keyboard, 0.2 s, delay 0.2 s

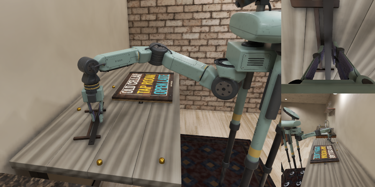R -218 446 709, 1 100 0, 100 -1 7, 21. Base. Camera 479, -2 42 91, 100 4 0

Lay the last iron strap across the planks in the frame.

> d23 r12 w26 q8 x10
